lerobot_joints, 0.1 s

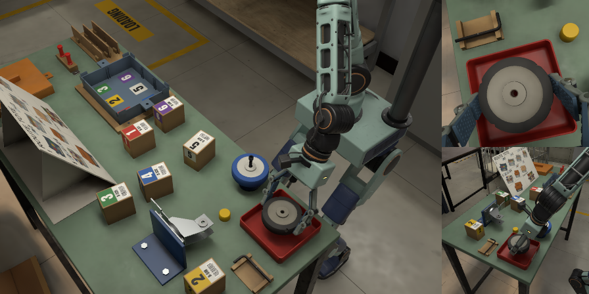R joints 35 16 73 132 -57 35 -102, 429 182 65, 42 2 -91, 5 -100 0, 99. Torso joints 272. Base. Camera 943 583 1025, -41 -52 -75, -79 61 1
{"j1.pos": 34.9, "j2.pos": 16.0, "j3.pos": 73.5, "j4.pos": 131.5, "j5.pos": -56.7, "j6.pos": 34.7, "j7.pos": -101.9, "grip.pos": 72, "t1.pos": 271.5, "forward.pos": 0.0, "left.pos": 0.0, "turn_left.pos": 0.0}

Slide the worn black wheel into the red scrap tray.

{"j1.pos": 28.4, "j2.pos": 18.3, "j3.pos": 66.9, "j4.pos": 132.8, "j5.pos": -63.8, "j6.pos": 33.3, "j7.pos": -95.1, "grip.pos": 61, "t1.pos": 271.6, "forward.pos": -0.1, "left.pos": 0.1, "turn_left.pos": 0.0}
